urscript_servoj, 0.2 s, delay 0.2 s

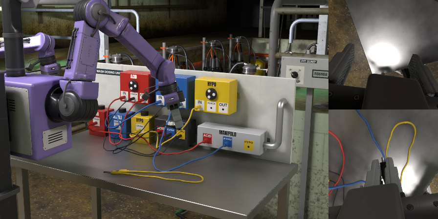R joints 170 -2 -20 122 3 -42 53, 431 -405 189, 16 -24 -96, -83 -56 0, 11. L joints 126 61 79 122 -35 -109 70, 425 196 252, 15 -8 -98, -43 -90 0, 94. Torso joints 670. Base. Camera -1010 -1203 610, 84 50 -22, 51 -86 0
servoj([2.9597, -0.0361, -0.3565, 2.1281, 0.0606, -0.7309, 0.9266]) # right
rq_move(226) # right
servoj([2.1946, 1.0670, 1.3715, 2.1223, -0.6151, -1.9084, 1.2167]) # left
rq_move(1) # left
set_torso([0.670])
set_base([0.000, 0.000, 0.0000])

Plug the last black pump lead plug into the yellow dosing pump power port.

servoj([2.8424, 0.2712, -0.2287, 1.7506, -0.0496, -0.8868, 0.4578]) # right
rq_move(254) # right
servoj([2.1953, 1.0680, 1.3717, 2.1232, -0.6144, -1.9090, 1.2171]) # left
set_base([0.000, 0.000, -0.0004])
